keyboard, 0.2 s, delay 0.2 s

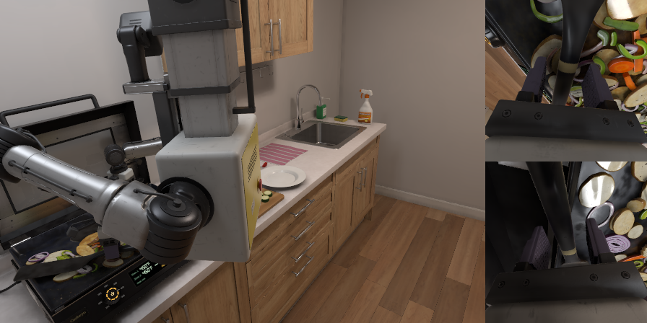R -546 585 1151, 2 100 7, 93 1 -36, 50. L -464 603 790, -9 100 -3, -30 0 95, 50. Base. Camera 1674, -3 39 92, 100 8 0

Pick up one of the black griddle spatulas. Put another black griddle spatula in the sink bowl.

R> x46 L> x50
